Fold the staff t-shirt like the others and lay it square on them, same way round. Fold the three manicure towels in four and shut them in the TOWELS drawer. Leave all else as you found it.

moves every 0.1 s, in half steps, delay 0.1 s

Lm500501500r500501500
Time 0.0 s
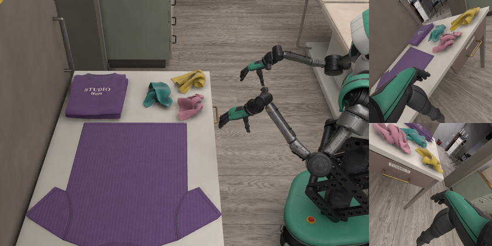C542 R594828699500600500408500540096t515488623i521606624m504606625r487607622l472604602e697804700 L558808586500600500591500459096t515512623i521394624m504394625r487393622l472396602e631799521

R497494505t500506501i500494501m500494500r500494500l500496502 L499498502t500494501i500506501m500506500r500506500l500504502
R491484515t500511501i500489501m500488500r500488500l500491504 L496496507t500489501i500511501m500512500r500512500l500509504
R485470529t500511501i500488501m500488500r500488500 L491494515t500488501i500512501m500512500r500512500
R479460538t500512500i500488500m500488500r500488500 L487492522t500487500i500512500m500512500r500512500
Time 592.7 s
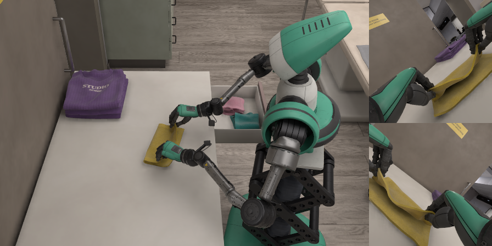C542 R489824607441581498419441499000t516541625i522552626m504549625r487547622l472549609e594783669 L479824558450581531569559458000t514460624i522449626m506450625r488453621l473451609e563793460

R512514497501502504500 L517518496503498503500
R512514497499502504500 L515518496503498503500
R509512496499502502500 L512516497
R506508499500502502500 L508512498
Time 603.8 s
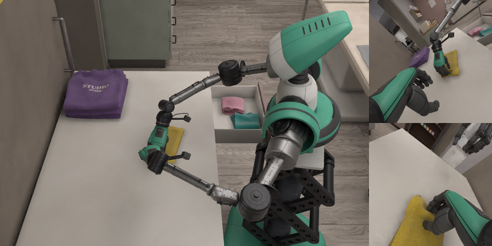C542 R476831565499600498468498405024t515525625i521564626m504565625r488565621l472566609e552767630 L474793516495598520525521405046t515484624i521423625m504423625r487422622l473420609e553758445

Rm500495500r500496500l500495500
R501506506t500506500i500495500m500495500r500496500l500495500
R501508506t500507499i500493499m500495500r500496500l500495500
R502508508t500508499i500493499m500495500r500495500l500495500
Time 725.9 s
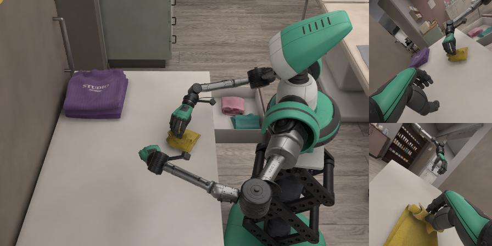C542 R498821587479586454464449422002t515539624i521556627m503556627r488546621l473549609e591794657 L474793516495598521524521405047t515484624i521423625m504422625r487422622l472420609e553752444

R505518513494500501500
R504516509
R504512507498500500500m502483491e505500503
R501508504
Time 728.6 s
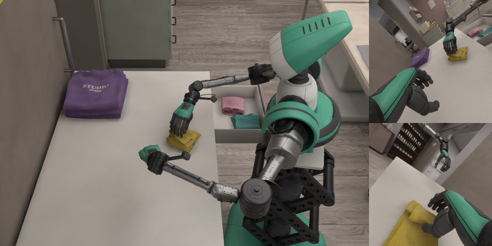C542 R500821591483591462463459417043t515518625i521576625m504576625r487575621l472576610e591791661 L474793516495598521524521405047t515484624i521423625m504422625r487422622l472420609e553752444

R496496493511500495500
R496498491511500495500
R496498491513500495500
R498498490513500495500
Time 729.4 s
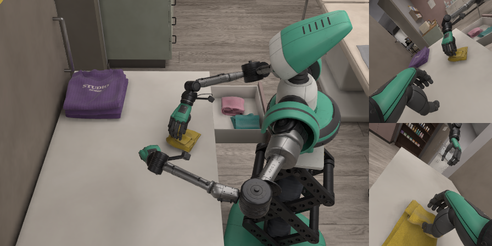C542 R499821588491598480460478411041t515519624i521575626m504575625r487575621l472577610e582786659 L474793516495598521524521405047t515484624i521423625m504422625r487422622l472420609e553752444

R495498489511500495500
R496498491509500496500e480486495
R499498494507500496500
R499500496
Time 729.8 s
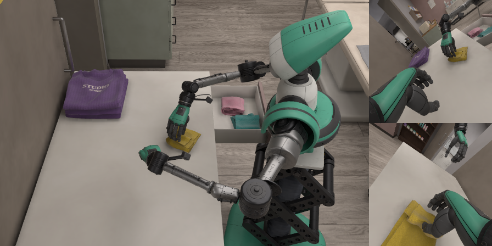C542 R498821586495599489459487409041t515519624i521575626m504575625r487575621l472577610e578784657 L474793516495598521524521405047t515484624i521423625m504422625r487422622l472420609e553752444

R500500498
hold
hold
R501500498504500499500
R500500492508500498500
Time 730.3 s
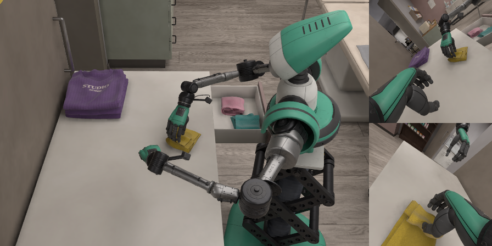C542 R497821585496599490459489409041t515519624i521575626m504575625r487575621l472577610e577783657 L474793516495598521524521405047t515484624i521423625m504422625r487422622l472420609e553752444

R498498486511500495500
R498500484513500495500
R498500486513500495500
R501500487515500492500
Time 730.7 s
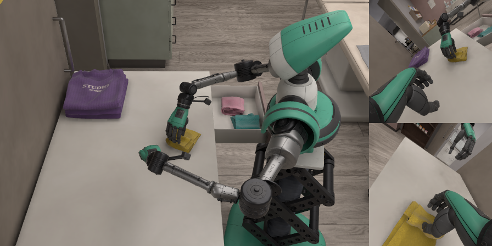C542 R497821583499600498459497409041t515519624i521575626m504575625r487575621l472577610e573782654 L474793516495598521524521405047t515484624i521423625m504422625r487422622l472420609e553752444

R499500490515500492500
R499502494515500494500
R501506498515500494500
R502508500515500494500
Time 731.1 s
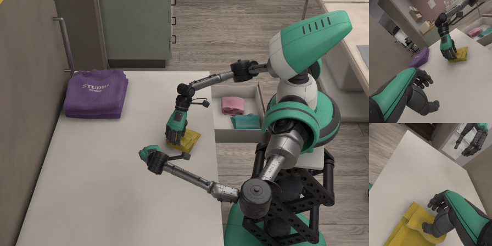C542 R497821582504600508459509409041t515519624i521575626m504575625r487575621l472577610e568779651 L474793516495598521524521405047t515484624i521423625m504422625r487422622l472420609e553752444

R500508502513500495500
R501506504511500495500
R504502507510500498500
R505502511506500499500
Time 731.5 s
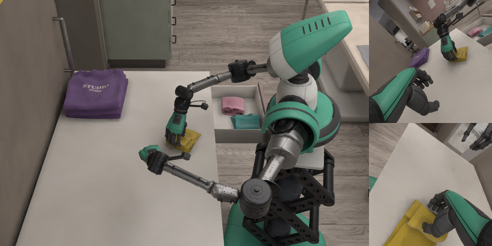C542 R498823583508598518460520411040t515519624i521575626m504575625r487575621l472577610e565778648 L474793516495598521524521405047t515484624i521423625m504422625r487422622l472420609e553752444

R508500515504500499500
R508500516
R509500518503500497500
R509500518
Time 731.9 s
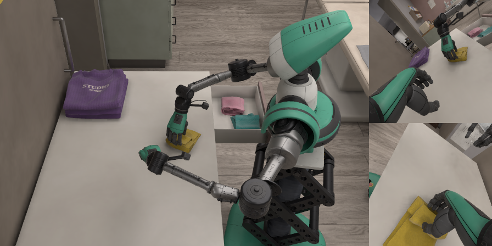C542 R499823585509597522460523411040t515519624i521575626m504575625r487575621l472577610e566777650 L474793516495598521524521405047t515484624i521423625m504422625r487422622l472420609e553752444

R509500518504500499500
R509500518
R506500517502500500500
R506500517501500498500
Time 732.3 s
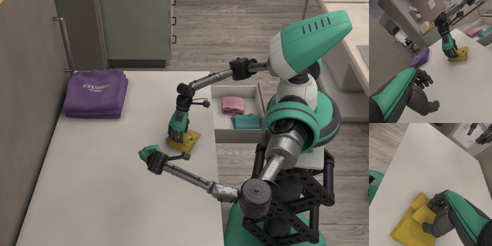C542 R501823589510597524460526412041t515519624i521575626m504575625r487575621l472577610e567777652 L474793516495598521524521405047t515484624i521423625m504422625r487422622l472420609e553752444

R508500516503500497500
R508500516
R506500517502500500500
R506500517502500500500
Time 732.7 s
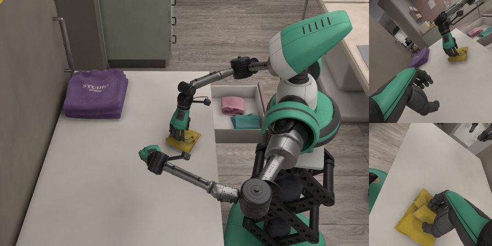C542 R503824593511596525461528412041t515519624i521575626m504575625r487575621l472577610e569777654 L474793516495598521524521405047t515484624i521423625m504422625r487422622l472420609e553752444

R508500515504500499500
R508500516
R506502517
R506502517501500498500
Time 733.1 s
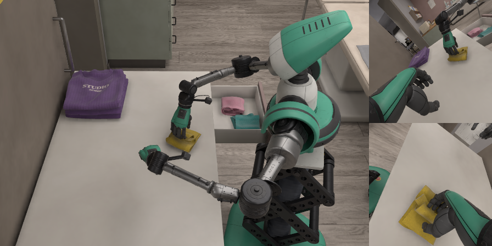C542 R504824597512596527461530413041t515519624i521575626m504575625r487575621l472577610e570776656 L474793516495598521524521405047t515484624i521423625m504422625r487422622l472420609e553752444

R507500513
R504500509502500500500
R503500505
Ri499499499
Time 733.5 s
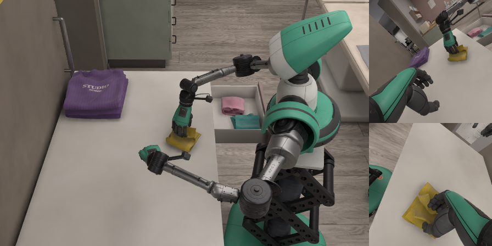C542 R505824599512595528461531413040t515519624i521575626m504575625r487575621l472577610e572776658 L474793516495598521524521405047t515484624i521423625m504422625r487422622l472420609e553752444

hold
hold
Ri500501500
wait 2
R501500504
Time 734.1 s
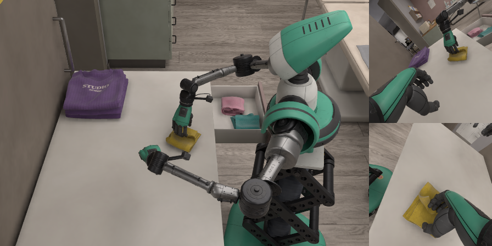C542 R506824600512595528461531413040t515519624i520574625m504575625r487575621l472577610e572776658 L474793516495598521524521405047t515484624i521423625m504422625r487422622l472420609e553752444

R504500507
R507500511502502500500
R510502514
R510502516501500498500
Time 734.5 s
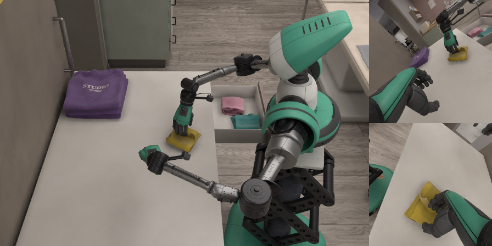C542 R507824601513595529460532414040t515519624i520574625m504575625r487575621l472577610e573776659 L474793516495598521524521405047t515484624i521423625m504422625r487422622l472420609e553752444

R508500516
R508500516r500500501
R508500516502500500500
R508500516
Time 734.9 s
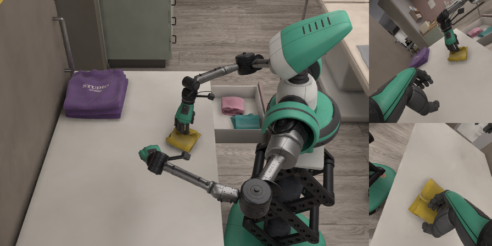C542 R509824605514595529461532414040t515519624i520574625m504575625r487575622l472577610e575776661 L474793516495598521524521405047t515484624i521423625m504422625r487422622l472420609e553752444

R508500516
R508502516
R509500518502500500500
R508500516e507490513
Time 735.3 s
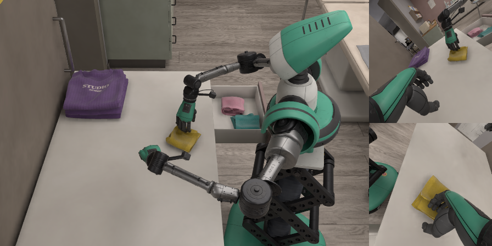C542 R510824608514594530461533414040t515519624i520574625m504574625r487575622l472577610e577776663 L474793516495598521524521405047t515484624i521423625m504422625r487422622l472420609e553752444

R508500516
R505500513
R504500509501500498500
hold
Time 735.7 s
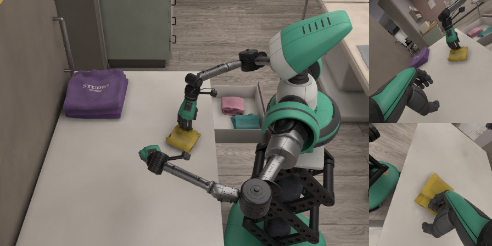C542 R512824611514594531461534414040t515519624i520574625m504574625r487575622l472577610e579774666 L474793516495598521524521405047t515484624i521423625m504422625r487422622l472420609e553752444

hold
hold
R500488500497500503500
R497478497493500504500
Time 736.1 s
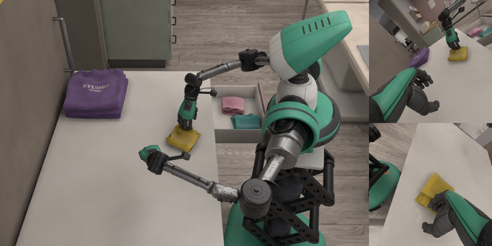C542 R512824612515594531461535415040t515519624i520574625m504574625r487575622l472577610e579774666 L474793516495598521524521405047t515484624i521423625m504422625r487422622l472420609e553752444

R492478492489500505500
R488484486487500505500
R484492479487500505500
R478496472487500505500
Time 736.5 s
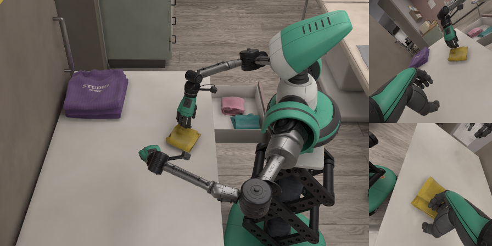C542 R510820609511597523460526412040t515519624i520574625m504574625r487575622l472577610e580774667 L474793516495598521524521405047t515484624i521423625m504422625r487422622l472420609e553752444

R476498465485500506500
R476498463485500508500
R476500463485500508500
R476500465485500508500
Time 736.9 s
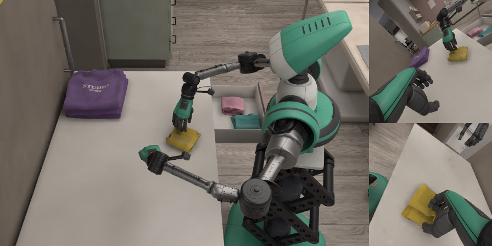C542 R504820602506599513459515410040t515519624i520574625m504574625r487575622l472577610e578776664 L474793516495598521524521405047t515484624i521423625m504422625r487422622l472420609e553752444

R476502465484500508500
R476504465484500508500
R480510470483500506500
R488514478485500506500
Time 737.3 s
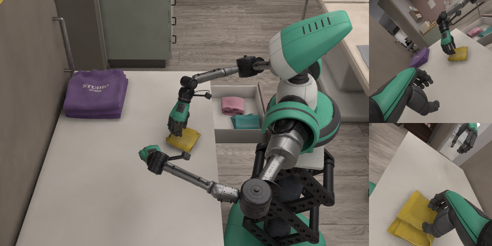C542 R499821594501600502459502409040t515519624i520574625m504574625r487575622l472577610e576779660 L474793516495598521524521405047t515484624i521423625m504422625r487422622l472420609e553752444

R493518489491500504500
R499520496495500503500
R500514498
hold
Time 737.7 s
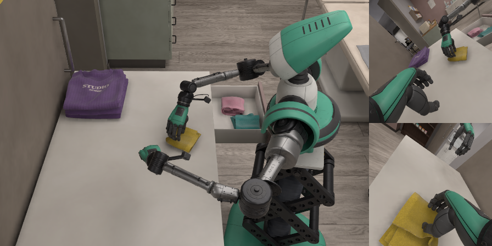C542 R498825591498600495459494409040t515519624i520574625m504574625r487575622l472577610e577782658 L474793516495598521524521405047t515484624i521423625m504422625r487422622l472420609e553752444

hold
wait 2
R502500501
R502502501
R500504500
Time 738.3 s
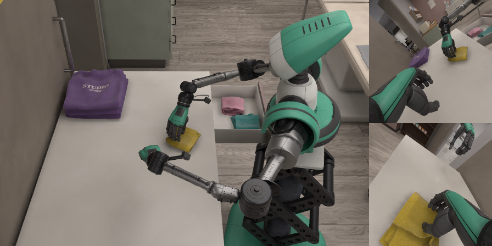C542 R498825591498600495459494409040t515519624i520574625m504574625r487575622l472577610e577783658 L474793516495598521524521405047t515484624i521423625m504422625r487422622l472420609e553752444

hold
R500502500
R500502500
R500502500
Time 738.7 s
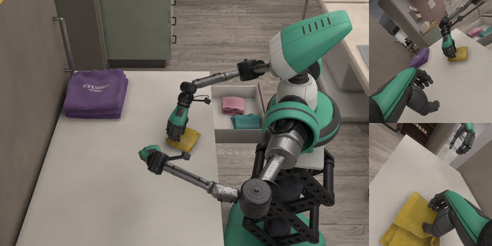C542 R498826591498600495459494409040t515519624i520574625m504574625r487575622l472577610e577783658 L474793516495598521524521405047t515484624i521423625m504422625r487422622l472420609e553752444

hold
R502502500
hold
R500502500
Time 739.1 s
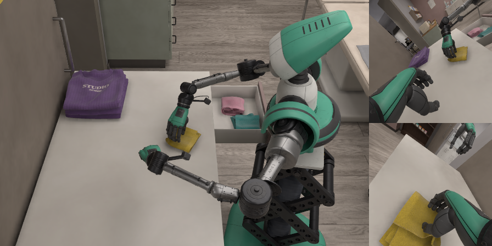C542 R498827591498600495459494409040t515519624i520574625m504574625r487575622l472577610e577783658 L474793516495598521524521405047t515484624i521423625m504422625r487422622l472420609e553752444

hold
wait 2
R500502500
R500504500502500500500
R500506500504500499500
